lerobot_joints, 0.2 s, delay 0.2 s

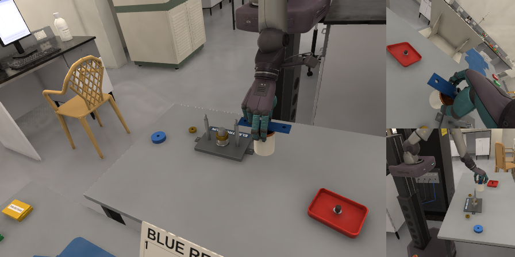R joints -23 51 3 112 33 -23 -19, 509 195 132, 0 0 -100, 99 14 0, 50, tips 15 13 124, 24 78 126, 6 78 125, -9 40 57, -21 40 52. Torso joints 891. Base. Camera 1027 426 578, -58 -56 -60, -60 79 -15
{"j1.pos": -23.3, "j2.pos": 51.2, "j3.pos": 3.0, "j4.pos": 112.1, "j5.pos": 33.2, "j6.pos": -22.9, "j7.pos": -18.7, "grip.pos": 52, "thumb_x.pos": 15.1, "thumb_y.pos": 12.5, "thumb_z.pos": 124.4, "index_x.pos": 24.1, "index_y.pos": 77.8, "index_z.pos": 125.7, "middle_x.pos": 6.3, "middle_y.pos": 77.9, "middle_z.pos": 125.5, "ring_x.pos": -9.4, "ring_y.pos": 40.4, "ring_z.pos": 57.4, "little_x.pos": -21.2, "little_y.pos": 40.3, "little_z.pos": 52.1, "t1.pos": 890.7, "forward.pos": 0.0, "left.pos": 0.0, "turn_left.pos": 0.0}

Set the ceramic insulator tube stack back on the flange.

{"j1.pos": -12.6, "j2.pos": 35.8, "j3.pos": 3.6, "j4.pos": 120.7, "j5.pos": 25.1, "j6.pos": -14.8, "j7.pos": -19.8, "grip.pos": 37, "thumb_x.pos": 17.2, "thumb_y.pos": 41.9, "thumb_z.pos": 118.4, "index_x.pos": 22.8, "index_y.pos": 62.0, "index_z.pos": 123.2, "middle_x.pos": 6.3, "middle_y.pos": 63.1, "middle_z.pos": 121.7, "ring_x.pos": -10.5, "ring_y.pos": 41.3, "ring_z.pos": 56.5, "little_x.pos": -21.4, "little_y.pos": 41.6, "little_z.pos": 50.9, "t1.pos": 890.9, "forward.pos": 0.0, "left.pos": 0.0, "turn_left.pos": 0.0}
